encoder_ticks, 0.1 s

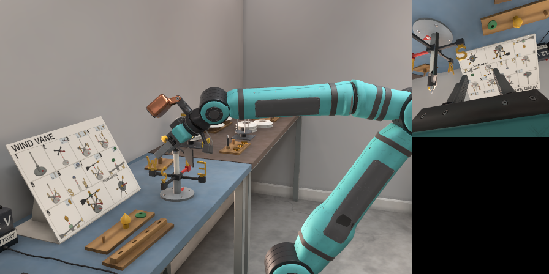R joints -25 -38 131 -22 43 30, 428 108 1003, 74 6 -67, -9 100 0, 56. Camera -247 1070 1340, 47 -85 -24, -88 -48 -1
1764,1621,3537,1796,2534,2391,56

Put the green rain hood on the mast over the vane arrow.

1641,1654,3540,1639,2592,2638,56
